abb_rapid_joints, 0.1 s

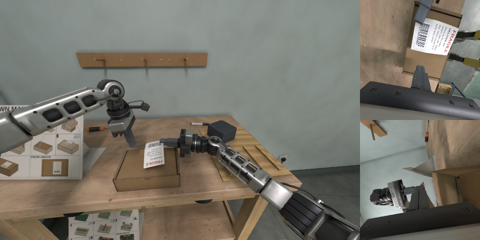R joints 44 21 -45 74 -54 46 9, 550 29 1008, 20 98 0, 0 0 -100, 0. L joints 89 32 -78 79 -89 95 -42, 523 144 1028, 1 -13 -99, -100 -1 -1, 0. Torso joints 429. Base. Camera 131 -7 1330, 88 -7 -47, -8 -100 0
T_ROB_R: MoveAbsJ [44.3,21.3,-44.8,74.0,-53.6,46.4,9.3], vmax, fine, tool0;
T_ROB_R: g_MoveTo 0.0;
T_ROB_L: MoveAbsJ [89.0,32.0,-78.2,79.4,-88.6,95.0,-41.8], vmax, fine, tool0;
T_ROB_L: g_MoveTo 0.0;
Set_torso [428.7];
Set_base [0.0,0.0,0.0];

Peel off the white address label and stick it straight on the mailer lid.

T_ROB_R: MoveAbsJ [43.1,20.5,-44.3,72.2,-53.1,47.3,6.8], vmax, fine, tool0;
T_ROB_L: MoveAbsJ [88.4,31.2,-79.3,85.4,-88.5,93.5,-35.1], vmax, fine, tool0;
T_ROB_L: g_MoveTo 0.3;
Set_torso [427.4];
Set_base [-0.1,0.0,0.0];
